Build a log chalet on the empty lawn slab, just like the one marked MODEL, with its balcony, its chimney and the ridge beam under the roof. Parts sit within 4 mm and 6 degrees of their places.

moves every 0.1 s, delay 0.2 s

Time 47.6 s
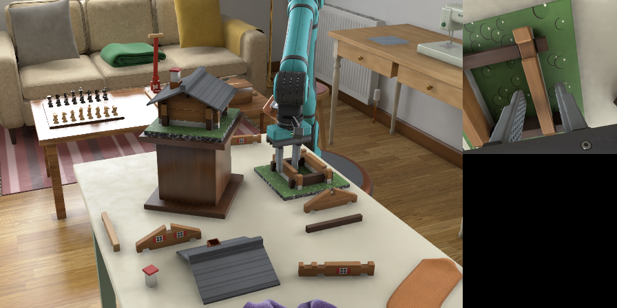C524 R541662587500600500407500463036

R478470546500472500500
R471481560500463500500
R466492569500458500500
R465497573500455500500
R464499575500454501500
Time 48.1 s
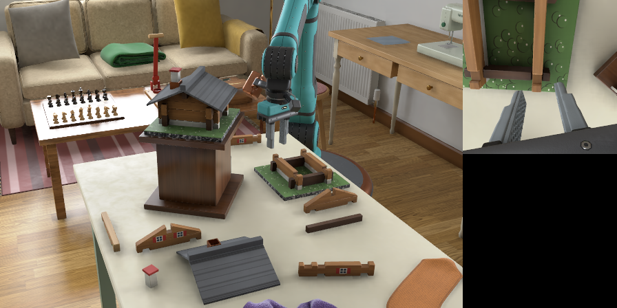C524 R530652609501600499435500424036

R464499575500454501500
R465500572500456501500
R468502567501459501500
R472508557501465501500
R477515547501472501500
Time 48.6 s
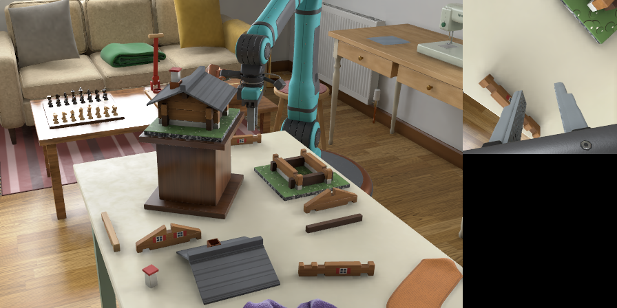C524 R515652640501600499497499400036

R484520533500480501500
R491521519500488501500
R496516509
hold
hold
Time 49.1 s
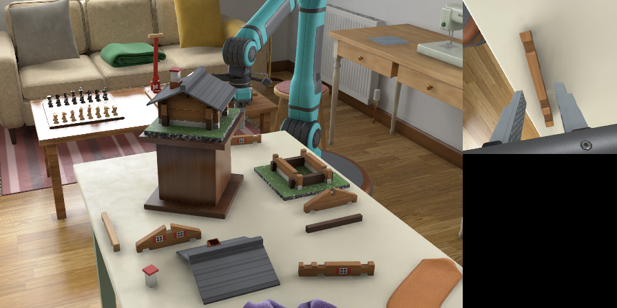C524 R510660651500600500521500402036

hold
R501499501
hold
hold
R502499501
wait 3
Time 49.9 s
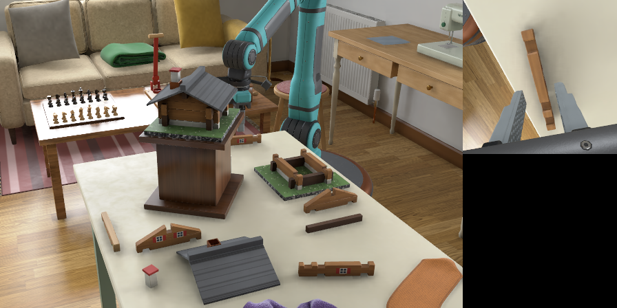C524 R510661651500600500521500402036

R500500500
R498506500
R496514499
R495521499
R496524499
R498522500
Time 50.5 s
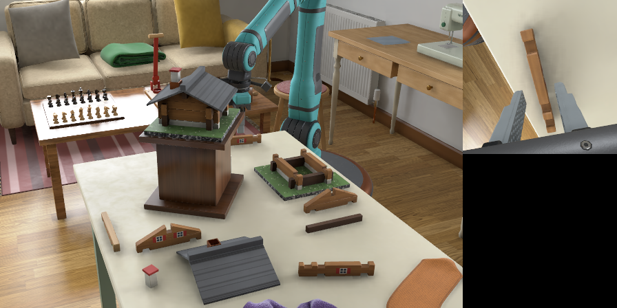C524 R509665651500600500521500402036

R499517501
R500509501
hold
hold
hold
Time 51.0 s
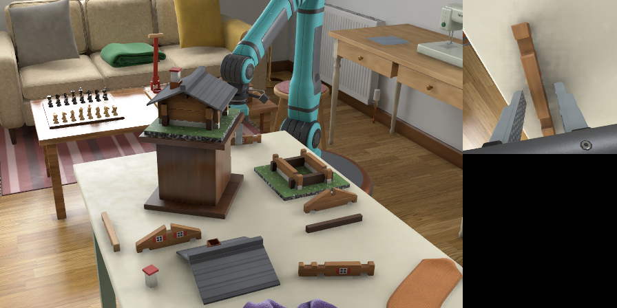C524 R508672651500600500521500402036

R501499501500500500464
hold
hold
hold
R500496501
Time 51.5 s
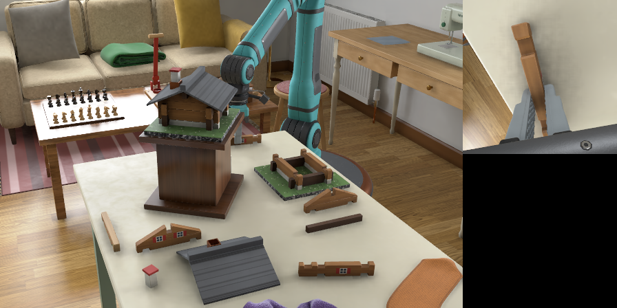C524 R508672651500600500521500402013

R500485501
R501469500500499500500
R508451498500493500500
R517442495500485500500
R531450491500473500500
R543466488500462500500
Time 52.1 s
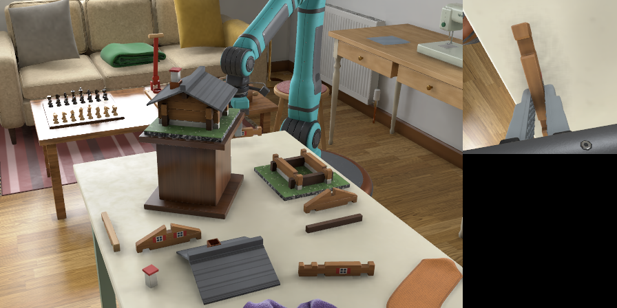C524 R510658650500600500528500404013

R551483485500454500500
R554493484500452499500
R554498483499451499500
R553499483499451499500
R550499481499451499500
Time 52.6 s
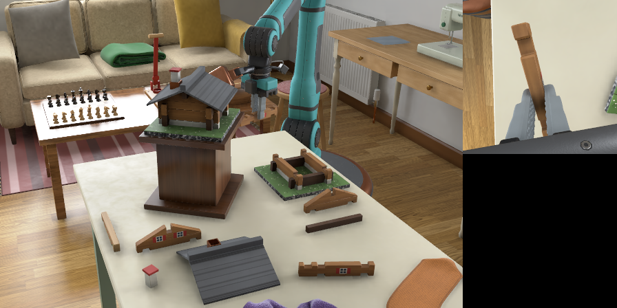C524 R531649643499600501581501441013

R546500478500451499500
R541500474500451499500
R537500470500451499500
R531500467500451499500
R526500463500451499500
